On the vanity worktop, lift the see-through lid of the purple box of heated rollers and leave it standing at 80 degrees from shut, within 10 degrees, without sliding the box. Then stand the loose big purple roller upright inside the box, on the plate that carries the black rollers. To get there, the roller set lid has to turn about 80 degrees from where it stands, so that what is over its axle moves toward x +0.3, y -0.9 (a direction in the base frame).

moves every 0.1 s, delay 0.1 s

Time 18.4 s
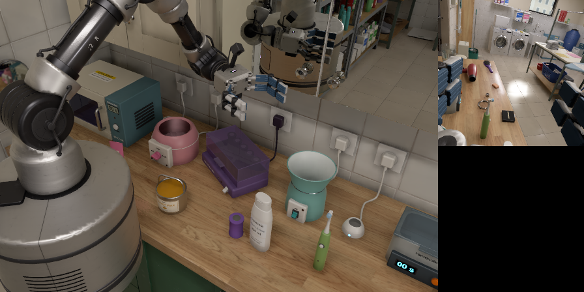C538 R527631457562507422421502438120e453561471

hold
R499502502502499500500
R497505504505498500500
R495509508508497500500
R493513511511495500500
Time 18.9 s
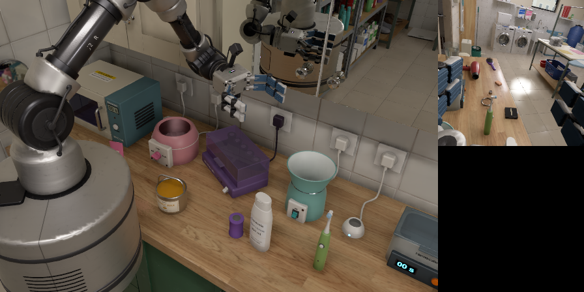C538 R526633459564512424423505437120e452560471

R491516515514494501500
R489518516516493501500
R488521518517493501500
R488523520518493501500
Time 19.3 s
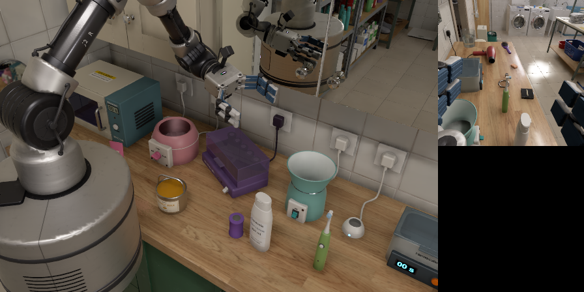C538 R522639464569526433428517432120e448557470

R487524521518493501500
R486525522518493501500
R485526522518493501500
R485527524518493500500
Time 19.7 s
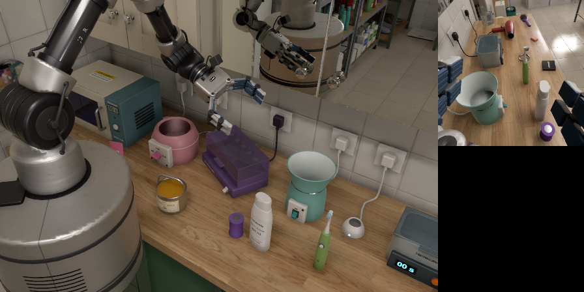C538 R515651474576543451436535432120e442553470

R484528525517493500500
R483530526517492500500
R483529525517492500500
R484528524518492500500
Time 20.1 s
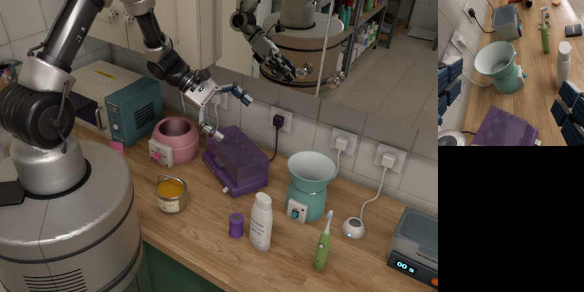C538 R509661483580552469442550436120e439554473

R485527523518493500500
R486526522517493501500
R487525521517492501500
R487523520517492501500
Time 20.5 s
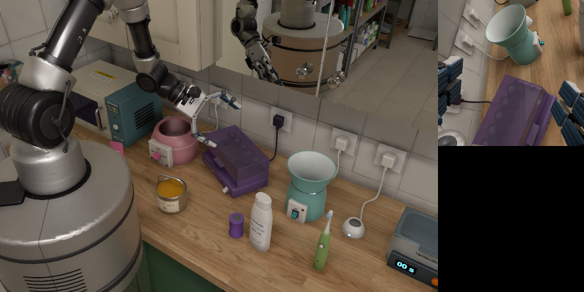C538 R502673494582557494449567446120e438558478

R487522520518492502500
R488522520518492503500
R489521519517492504500
R489521517516492505500
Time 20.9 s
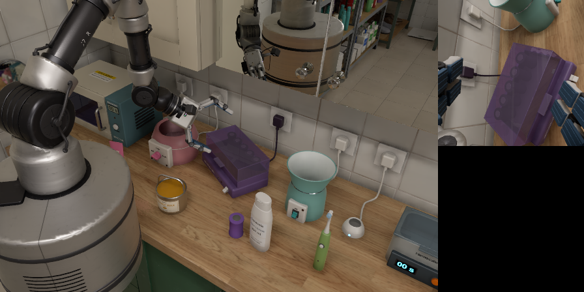C538 R496683502579559517451577458120e441563481

R490518516515493505500
R491515513513494505500
R494512511510495504500
R496508508508496504500
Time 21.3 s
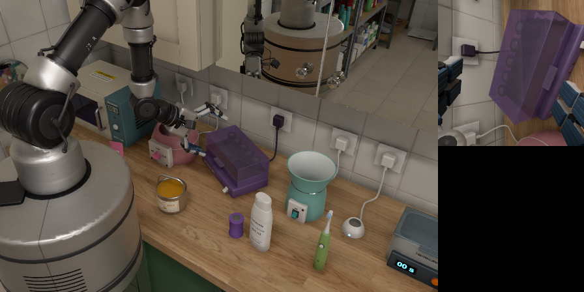C538 R492689507572560534449580468120e445568483

R498505506505497503500
R499502503
hold
hold
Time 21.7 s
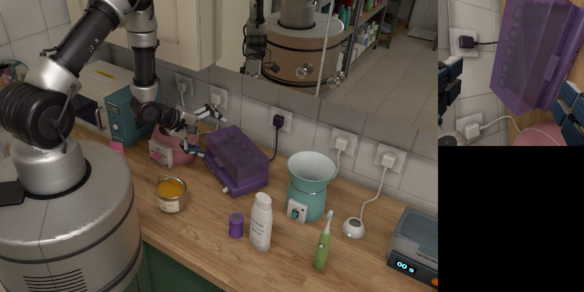C538 R492691509570561538447580471120e446570483

hold
R504508500
R508518500
R514529501501500500500
R517534503
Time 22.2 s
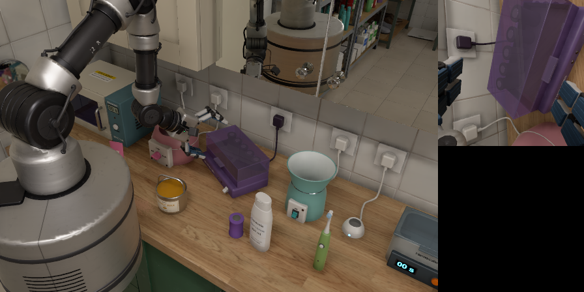C538 R494695509570560538447580471120e450576485

R520533505
R521527507
R521517508
R517507508
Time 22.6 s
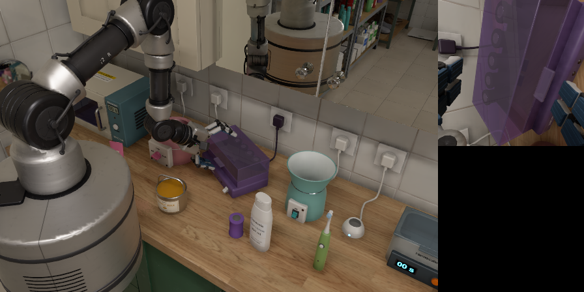C538 R502708512570560539447580471120e457588486

R511496506
R505488503
R503480502
R504476502
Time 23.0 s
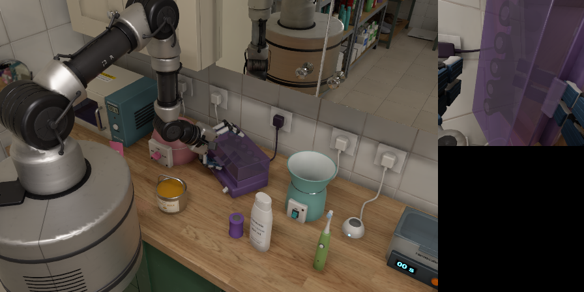C538 R506707514570560539447580471120e458586484

R507470503
R510465505
R516462508
R521464510
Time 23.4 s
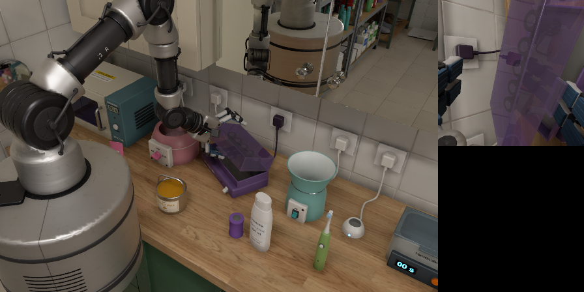C538 R509693516570560539447580471120e455572478

R526467513
R529471515
R530477516
R527484515
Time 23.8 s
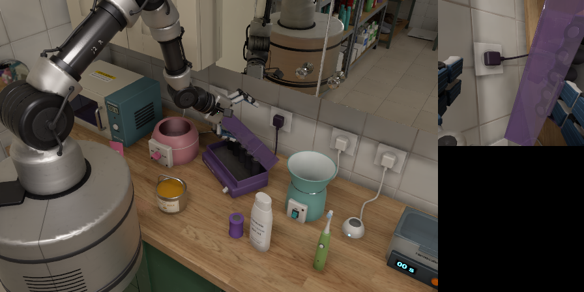C538 R518682520570560539447580471120e454566474

R522490512
R516494508
R508497504
hold
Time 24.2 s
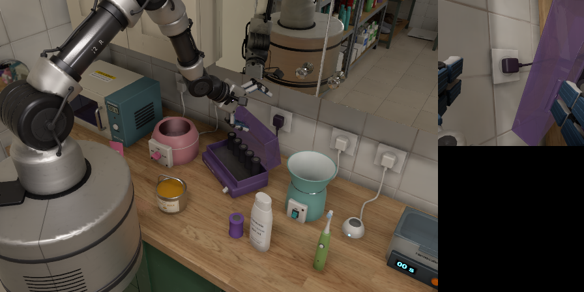C538 R528677526570560539447580471120e456566472

hold
R494500496497500498500
R489500492494499497495
R483502485491499496500
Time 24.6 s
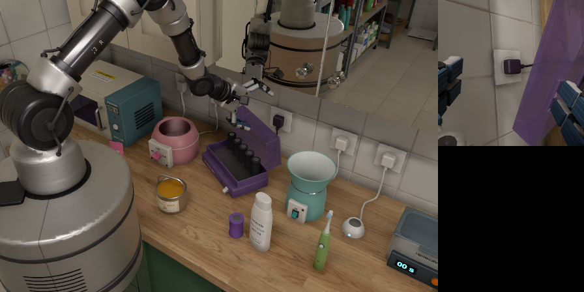C538 R528676526570560538448580470120e456565472

R481504479488498495491
R480508473485498495500
R482510468483498495494
R484514464482498496500
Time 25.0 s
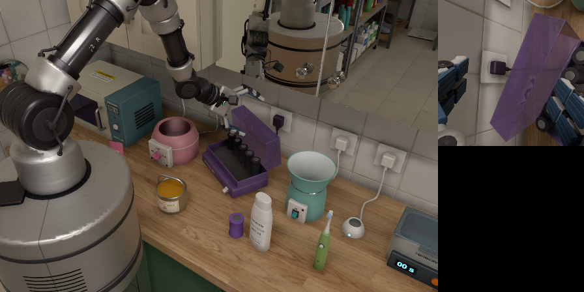C538 R519678516574561529455576453110e452563474

R488516461481498497493
R490519459481498497500
R493520458482498498494
R494521457482497499500
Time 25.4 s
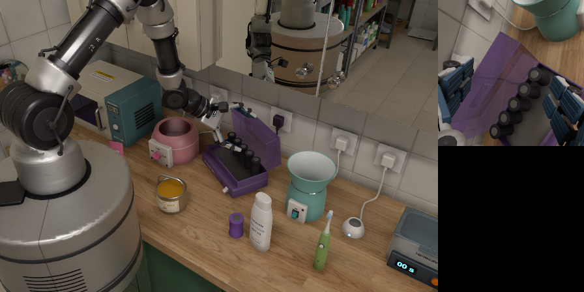C538 R515684501576562517461566436101e453564474

R494521456481497500494
R493522456481497500500
R492521457481498501494
R492521457482498501500
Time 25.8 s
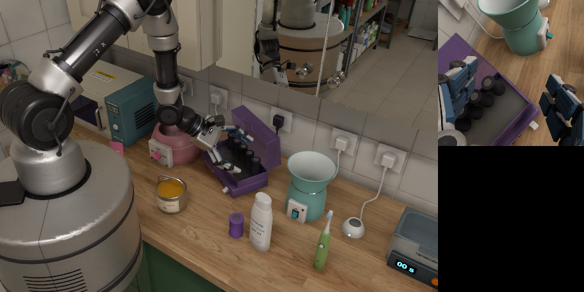C538 R513694481577564502466544417091e459572475

R491520457482497502493
R489520457482497503500
R488519459482497504495
R488517464484497504500
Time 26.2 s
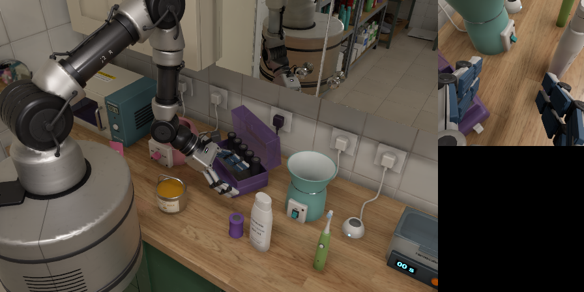C538 R510701466575565491468523408082e464577474

R490514469487497503500
R492510477490498502500
R494507484493499502500
R497503493
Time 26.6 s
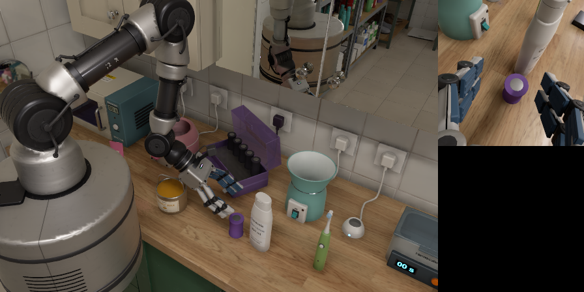C538 R505707452573565480472502404080e469585473

R499501498499501501497
hold
R500500501500500500500
hold
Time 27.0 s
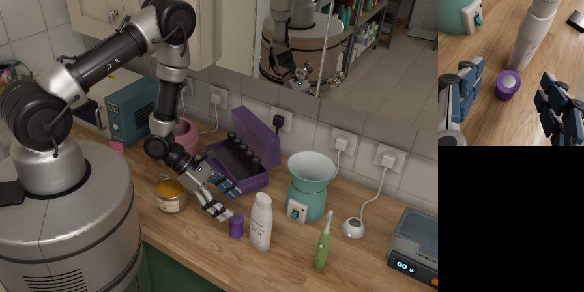C538 R505708451573565479472500404077e469585473

hold
hold
R501507499
R503514498
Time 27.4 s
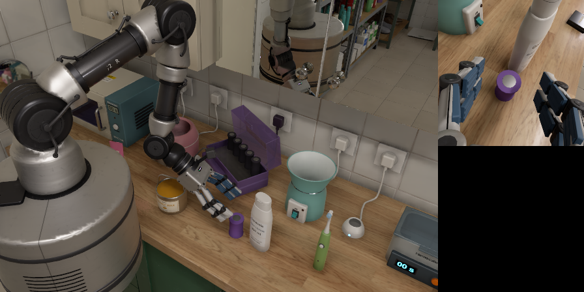C538 R505709451573565479472500404077e469586473

R505522498
R506526498500500501495
R507527497
R508524497500500500486
